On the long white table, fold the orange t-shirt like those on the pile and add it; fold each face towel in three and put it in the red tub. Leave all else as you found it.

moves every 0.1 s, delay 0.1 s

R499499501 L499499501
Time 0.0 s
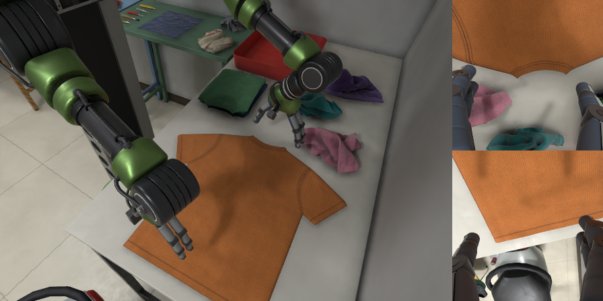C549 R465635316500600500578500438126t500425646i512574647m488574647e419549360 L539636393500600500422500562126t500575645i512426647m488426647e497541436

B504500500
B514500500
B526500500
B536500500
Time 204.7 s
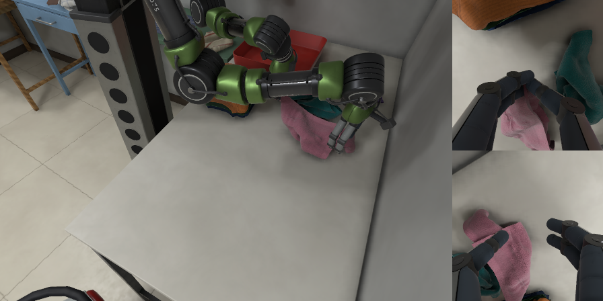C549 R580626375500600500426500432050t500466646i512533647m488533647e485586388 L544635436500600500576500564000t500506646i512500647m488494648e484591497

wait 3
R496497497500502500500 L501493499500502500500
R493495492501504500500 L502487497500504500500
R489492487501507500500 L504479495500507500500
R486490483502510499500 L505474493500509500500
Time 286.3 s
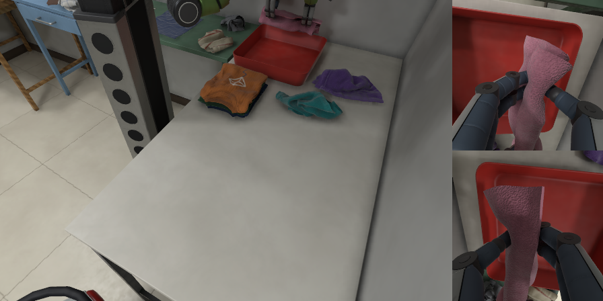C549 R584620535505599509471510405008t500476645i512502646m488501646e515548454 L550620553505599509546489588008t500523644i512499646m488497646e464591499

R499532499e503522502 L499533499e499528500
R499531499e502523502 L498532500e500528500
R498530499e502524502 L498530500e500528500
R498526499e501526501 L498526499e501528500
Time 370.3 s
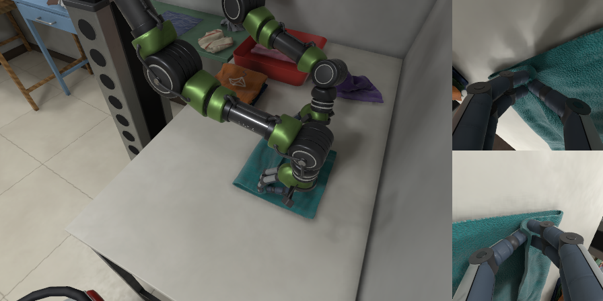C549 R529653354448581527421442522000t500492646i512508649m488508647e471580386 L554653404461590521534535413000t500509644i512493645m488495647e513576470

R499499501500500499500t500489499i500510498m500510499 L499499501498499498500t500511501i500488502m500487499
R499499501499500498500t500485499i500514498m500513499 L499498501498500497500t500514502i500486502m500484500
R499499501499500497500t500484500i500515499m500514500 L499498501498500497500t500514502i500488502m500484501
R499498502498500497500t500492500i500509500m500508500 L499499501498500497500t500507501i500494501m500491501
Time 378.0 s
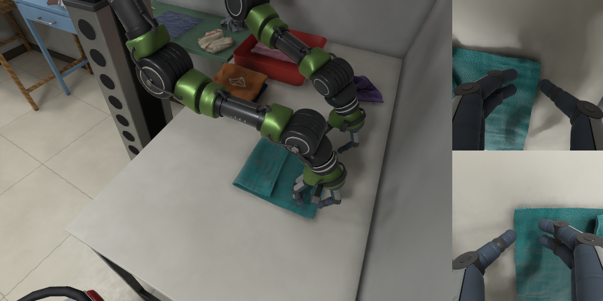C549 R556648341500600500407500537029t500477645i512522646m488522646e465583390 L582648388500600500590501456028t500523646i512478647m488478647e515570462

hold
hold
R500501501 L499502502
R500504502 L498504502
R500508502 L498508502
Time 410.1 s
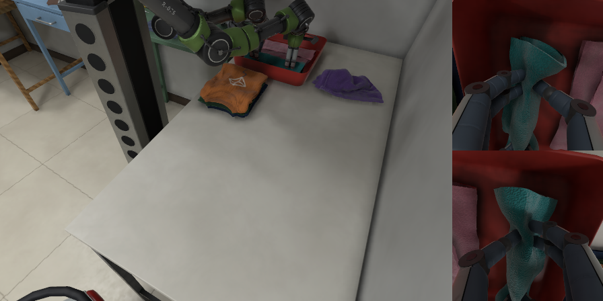C549 R567647502500600500473500404008t500485645i512509647m488510646e489594440 L534647520500600500546500589009t500515644i512489646m488488646e443612517

R499500499
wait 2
R500501501 L499501501
R501503502 L500503503500500499500
R502505504 L501505505
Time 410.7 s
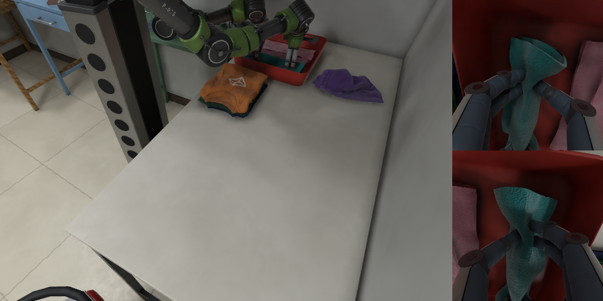C549 R567647502500600499473500404008t500485645i512509647m488510646e489594440 L534647520500600500546500589009t500515644i512489646m488488646e443612517

R502506505501500500500 L501506506
R502506506 L502506505
R502505505 L501506505
hold
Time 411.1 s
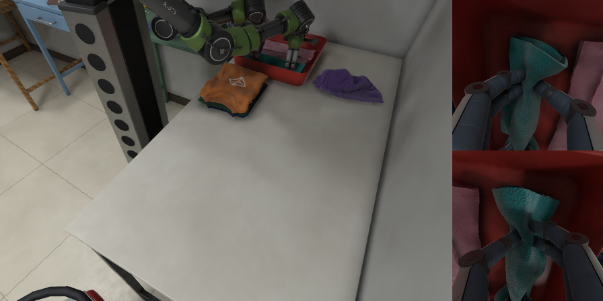C549 R568649504500600500473500404008t500485645i512509647m488510646e490593441 L535649522500600500546500589009t500515644i512489646m488488646e443612516

hold
R499500500
hold
L499500500
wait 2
R499500499
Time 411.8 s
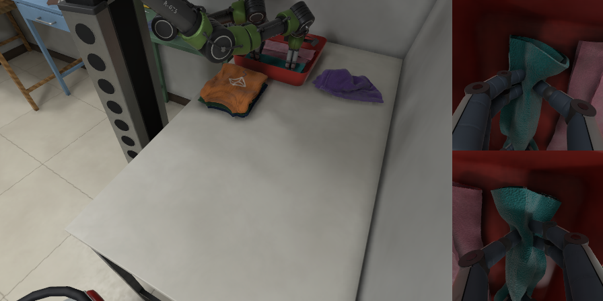C549 R569650505500600500473500404008t500485645i512509647m488510646e491592442 L535650523500600500546500589009t500515644i512489646m488488646e443612516

R499501499 L498500500
R499502499 L498501499
R499503499e500503500 L498503499e500503500
R499504500e500505501 L499504499e500505500
R499505500e500506501 L499505500e501507499
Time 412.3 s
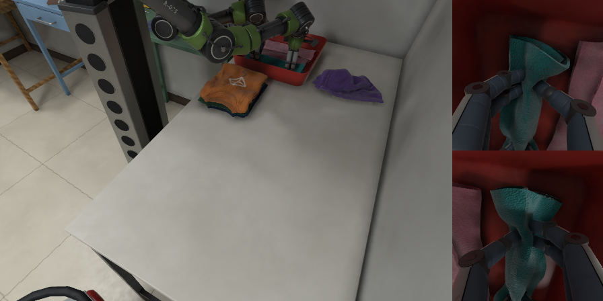C549 R569650505500600500473500404008t500485645i512509647m488510646e491592442 L535650523500600500546500589009t500515644i512489646m488488646e443612516

R499505500e500506501 L499504500e500506499
R499505499e500505500 L499505500e500506499
R499505499e500505500 L499506500e500506500
R499499500e500499500 L499499500e500500500
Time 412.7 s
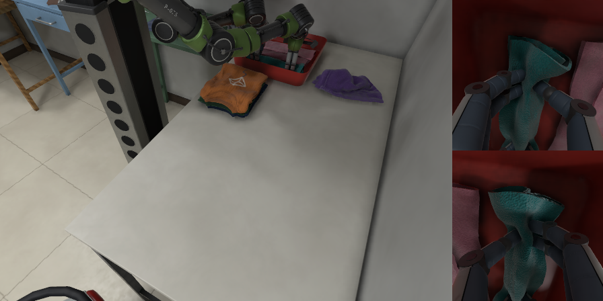C549 R568652505500600500473500404008t500484645i512509647m488510646e491594442 L535652523501600500546500589009t500515644i512489646m488488646e443614516

hold
hold
hold
hold
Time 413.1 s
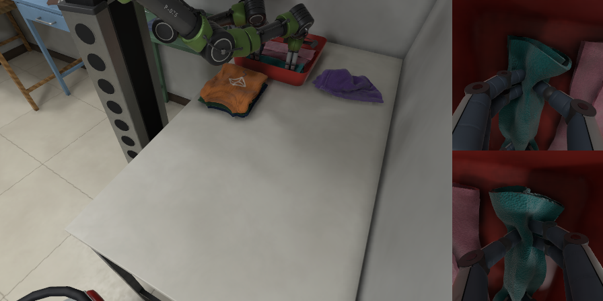C549 R569652505500600500473500404008t500484645i512509647m488510646e491594442 L535652523500600500546500589009t500514644i512489646m488488646e443614516

Rm500492497
Rt500505498i500497498m500499499 Lt500496498i500502498m500503498
Rt500491500i500513500m500513501 Lt500510500i500487500m500489500
Rt500481501i500523500m500524501 Lt500520501i500477500m500478500
R499500499t500479501i500526500m500525501 Lt500522501i500476500m500477500
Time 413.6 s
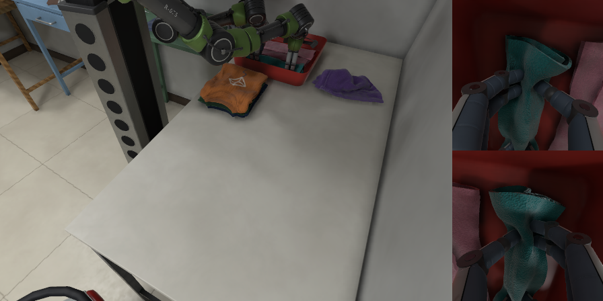C549 R568652505500600500473500404017t500481645i512514646m488515646e491594442 L535652523500600500546500589018t500519644i512484646m488484646e443614516

Rt500483500i500524499m500522500 Lt500517501i500482500m500481500
Rt500493500i500514499m500516499 Lt500507500i500492500m500491500
Ri500504500m500511499 Lm500498500
Rt500501500i500498500
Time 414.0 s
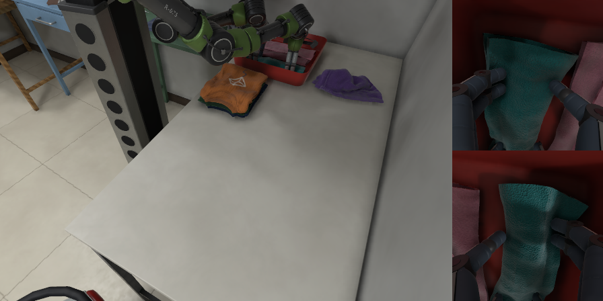C549 R569652505500600500473500404060t500462645i512539646m488540646e491594442 L535652523500600500546500589057t500537645i512464646m488463646e443614516

Rm500502500 L499500499
R499500500m500499500
R499501499m500497500
Rm500496500
R499501499t500501500m500500501 L499500499
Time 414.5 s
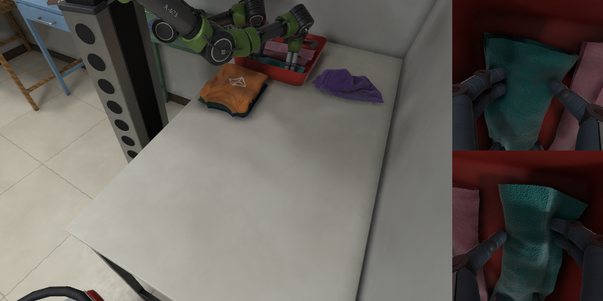C549 R569652505500600500473500404060t500463645i512537646m488542646e491594442 L535652523500600500546500589056t500537645i512464646m488464646e443614516

R499501500t500506499i500496500m500496500
R499501500t500511498i500492499m500493500 L499501500
R499501500t500512498i500491499m500491500
Rt500508499 L499500500
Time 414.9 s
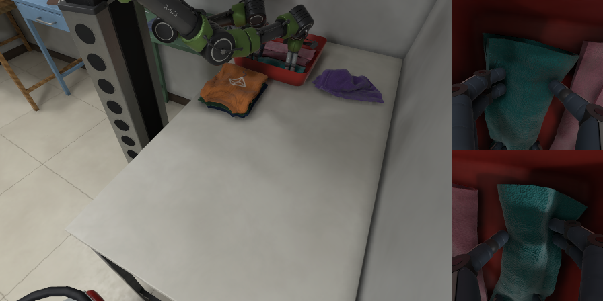C549 R569653505500600500473500404052t500468645i512534646m488539646e491594442 L535652523500600500546500589056t500537645i512464646m488464646e443614516

Rt500503500i500496500m500495500
Rt500501501i500497501 L499500499
Rt500499501
Ri500499501
hold
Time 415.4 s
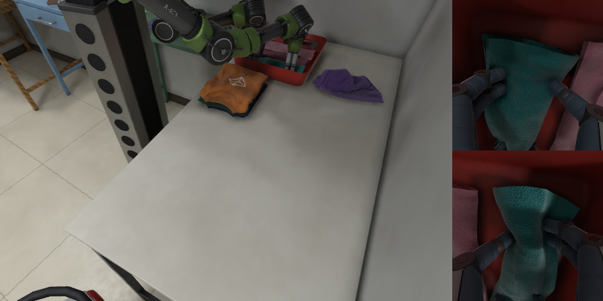C549 R569653505500600500473500404039t500474645i512527646m488532646e491594442 L535652523500600500546500589056t500537645i512464647m488464647e443614516

Li500501500m500500501
Rt500499501 L499500500
L499501500
hold
L499500499
hold
hold
L499500500
hold
hold
Lm500499499
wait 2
R499499500 L499499499
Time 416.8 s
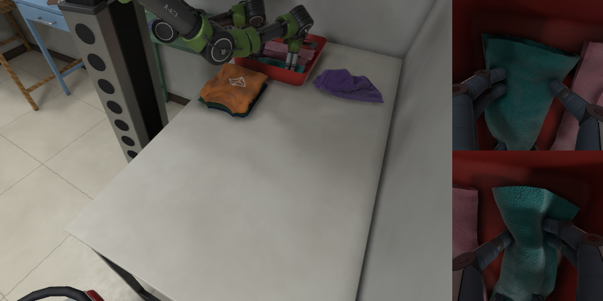C549 R569653505500600500473500404040t500473645i512527646m488532646e491594442 L535653523500600500546500589056t500537645i512464646m488464646e443614516

R499494499e500493500 L499493499e500493500
R499485499e500485500 L499485499e500485500
R499475499e500477500 L499475500e500477500
R499467500e500473500 L499468500e501474500
R499466500e500472500 L499466499e502473500
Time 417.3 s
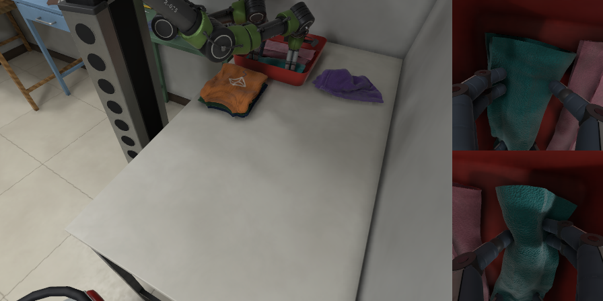C549 R569649505500600500473500404039t500473645i512527646m488532646e491590442 L535649523500600500546500589056t500537645i512465647m488464646e443611516

R499468500t500494500i500505500m500500501e501472500 L499468499e501473500
R499472499t500490500i500509500m500504501e501472500 L499472499e501473500
R499473499e500472500 L499473500e500473500
R499473499e500472500 L499473500e500473500
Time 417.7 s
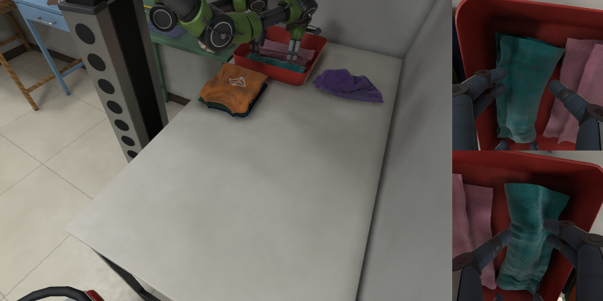C549 R569639505500600500473500404045t500469646i512530647m488532647e491581442 L535639523500600500546500589056t500537645i512465647m488464646e443602516

R498472499e500472500 L499472499e500473500
R498474499e500472500 L499473499e500472500
R498478499e501472500 L499478499e499472500
Re501480501 Le499480500
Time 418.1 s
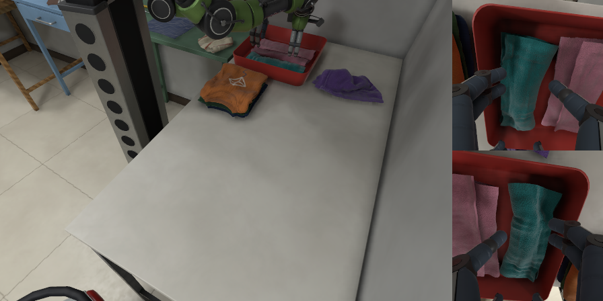C549 R569630505500600500473500404055t500463645i512535646m488535647e491572442 L535630523500600500546500589056t500537645i512465647m488464646e443593516

hold
hold
hold
R499502499500501500500t500503500i500497500m500496500 L499502499t500497500i500503500m500503500
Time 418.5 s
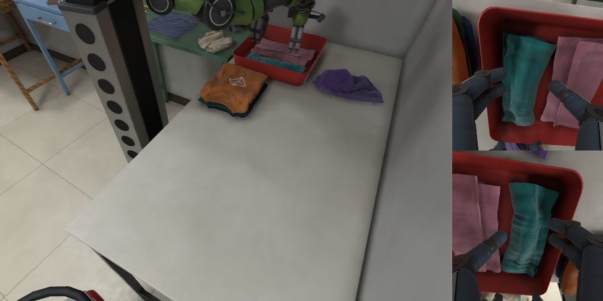C549 R568627505500600500473500404055t500463645i512535646m488535647e491567442 L535627523500600500546500589056t500537645i512465647m488464646e443588516

R498507499501503500500t500510500i500490500m500495500 L499507498t500490500i500505500m500510500
R496513498501505499500t500510500m500495500 L499514497
R495518498501506499500t500505500i500495500m500494500 L499519496t500495500i500505500m500504500
R495522497502507499500t500503500i500496500m500494500 L499522495t500497500i500505500m500504500
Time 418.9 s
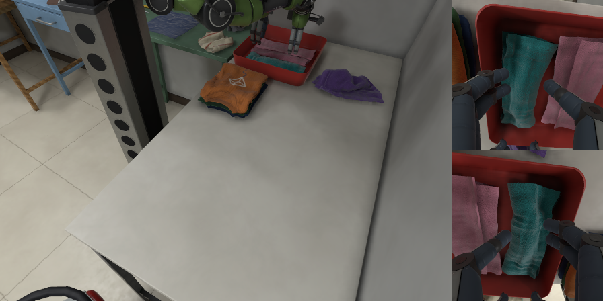C549 R568630505500600501470501405041t500472646i512528647m488531647e490568441 L535630522500600500546500589042t500529645i512469647m488472646e442588516

R495524497502507499500i500499500m500499500 L499524495i500505500
R495524497502507499500t500506499i500496499m500497499 L499525495t500497500i500501500m500502500
R494524497502508499500t500501500i500499500m500499500 L499525495t500493498i500504499m500505499
R494524497502508499500m500497500 L499524495t500498500i500502500m500501500
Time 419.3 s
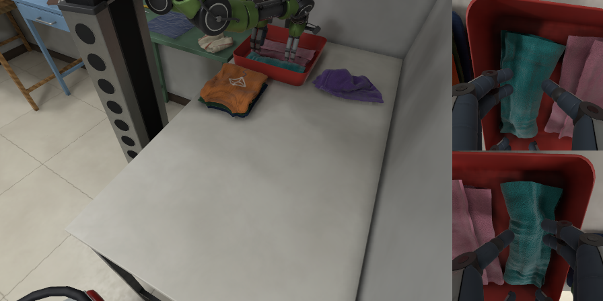C549 R567638504501600503463503407034t500475645i512525646m488527647e488570440 L536638521500600500546500589037t500527645i512473647m488474646e442588517

R495523497502507499500 L499523495t500501500i500501500
R496519497501506499500m500499500 L500520496
R496516498501505499500 L500516496m500499501
hold
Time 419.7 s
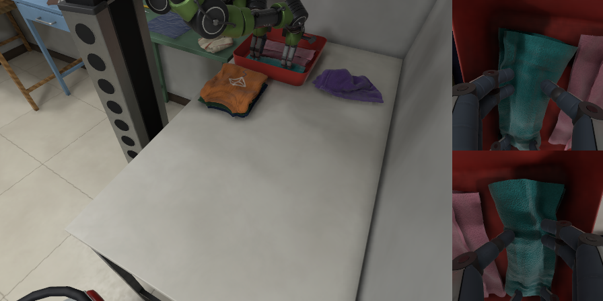C549 R566645503502600504455505411034t500474645i512525646m488525647e486572439 L536645520500600500546500589034t500526645i512474646m488475646e442588517

R498504499
L499501499
R499499499500500500500
hold
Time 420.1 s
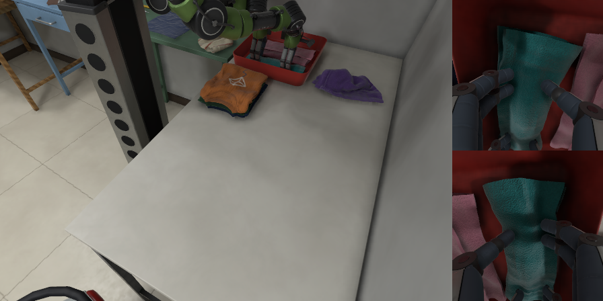C549 R565647503503600505454505412034t500474645i512525646m488525647e485573439 L536647519500600500546500589035t500526645i512474646m488474647e442588518

L499499500
R499500500t500491500i500508500m500508500 Lt500509501i500491501m500491500
R499501501t500483500i500517500m500517500 L499501501t500517501i500483501m500483500
R499503502t500484500 L500503501t500516500i500485500
R500503502 L500504502
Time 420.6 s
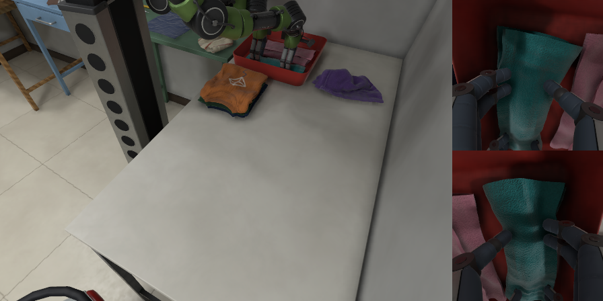C549 R565647503502600505454505412047t500467646i512531647m488531647e485572439 L536647519500600500546500589048t500533646i512468647m488468647e442588518

R500504502 L500504502
R500504501 L500504502
R500504502 L500504502i500499500
R501503502 L500503502500501500500
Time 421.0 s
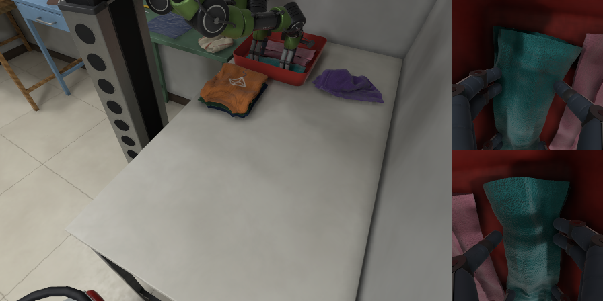C549 R566649504502600505454505412068t500457646i512542646m488542647e486571440 L536649520500600500546500589069t500543645i512458647m488458647e442588517

R501504502 L500503502
R500504502 L501503502
R500504502 L501504502
R500504502 L500504502
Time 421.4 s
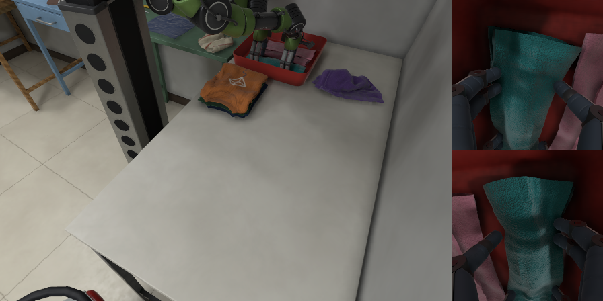C549 R566651505503600505454505412068t500457646i512542646m488542647e488570441 L537650521500600500547500588069t500544645i512458647m488458647e443588517

R500503502 L500504502
R500504502 L500504502
L500503502
hold
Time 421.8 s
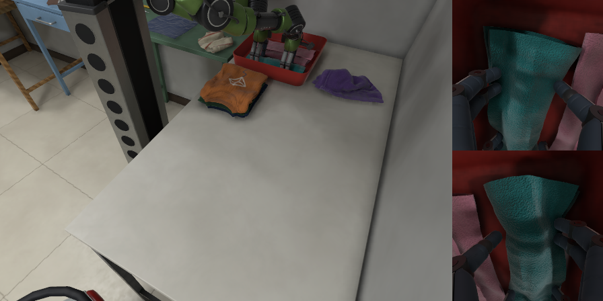C549 R567652506502600505454505412068t500457646i512542646m488542647e489568442 L537652522500600500547500588069t500544645i512458647m488457647e443588516

R499501500
Lm500501500
hold
hold
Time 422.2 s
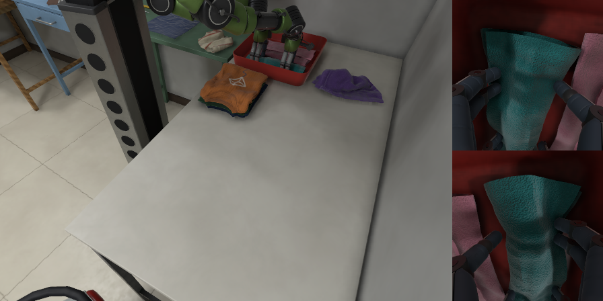C549 R567652506502600504454505412069t500457646i512542646m488542647e490567443 L537652522500600500547500588069t500544645i512458647m488457647e443588516

R499495499499500501500t500504500i500496500m500496500 L500495499t500495500i500504500m500504500
R499491499t500512500i500488500m500488500 L500491499501499501500t500488500i500512500m500512500
R499488499498500501500t500512500i500488500 L501488498t500488500
R499488500t500511500i500488500m500488500 L501488498t500497500i500502500m500502500
R498490499498500501500t500504499i500497500m500497499 L500491497t500492499i500506499m500506499
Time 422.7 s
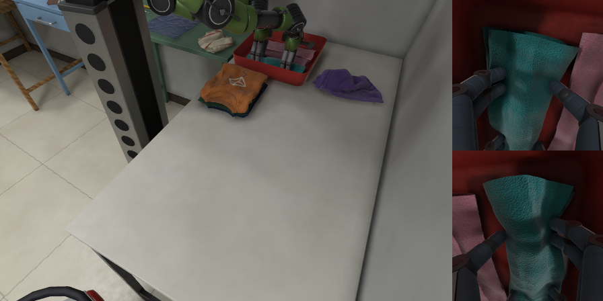C549 R567651506501600503454504411052t500466646i512535646m488535647e490568443 L537651522499600500546500589052t500535645i512466647m488465647e444588516

R498492498t500509498i500493499m500493499 L499493497t500499500i500502500m500502500
R497495497t500514496i500490498m500489498 L499495496t500493499i500506499m500507499
R497496496499499500500t500512497m500490498 L499496495t500500501i500502500m500502500
R496497494i500493499 L499497494t500496500i500502500m500502500
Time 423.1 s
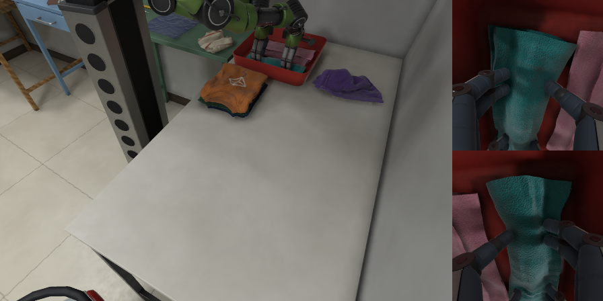C549 R567648506501600501454502411034t500475644i512526646m488527646e489568443 L538648521499600501546500589044t500530645i512469646m488469646e444588516

R496498494499500501500t500502501m500497500 L498497494t500502501i500500501m500499501
R496498494t500499502i500499501m500500501 L498498494
R497499495t500498502i500501501 L498499495
R497501496t500490503i500507502m500506502 L498502496
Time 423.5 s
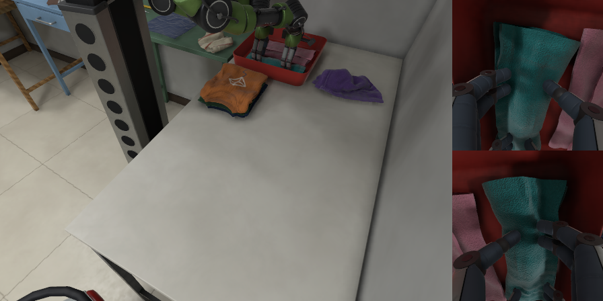C549 R566648504500600501454500411021t500482643i512520645m488520645e488569442 L538647520499600501546500589042t500530646i512471647m488470647e444588517

R497504496t500490502i500508501m500507501 L499504496
R498505497 L499505497
R498504498t500496500i500503500
Ri500501500
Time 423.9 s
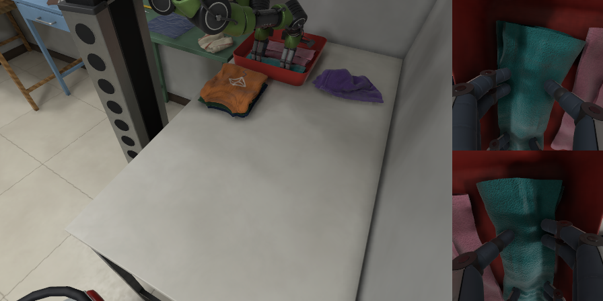C549 R565649503500600500454500411037t500473646i512527646m488526646e487570441 L537649518499600501546500589044t500531646i512470647m488470647e445589517

hold
hold
R499501499 L499501499
R499504499 L499504499
R499506499 L499507499500500499500
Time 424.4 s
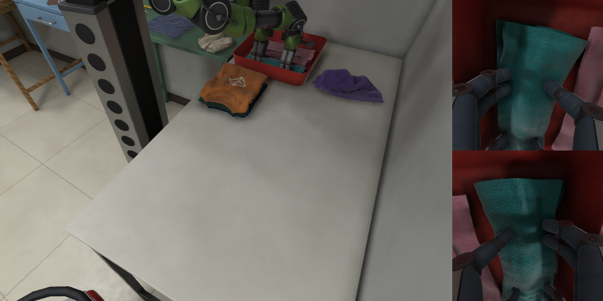C549 R565649503500600500454500411039t500471646i512528646m488527646e488570441 L537649518499600501546500589044t500531646i512470647m488470647e445589518

R499507499 L498508500
R499505500 L498506500
hold
L499501499
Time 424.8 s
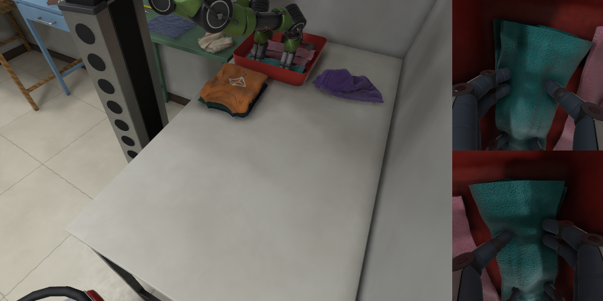C549 R565652503500600500454500411039t500471646i512528646m488527646e488569441 L537652518500600500546500589044t500531646i512470647m488470647e445588518

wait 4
Rm500501500
R498500498 L499499499
L499499498i500500499
hold
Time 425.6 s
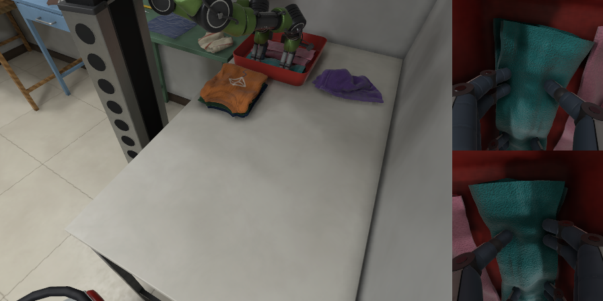C549 R565652503500600500454500411040t500471645i512528646m488528646e488569442 L537652518500600500546500589044t500531646i512471647m488470647e445588518

hold
Rm500500501 Li500499500
hold
Rt500499500
hold
R499500499 L499500499
hold
Rm500501500 L499501499
R499501499
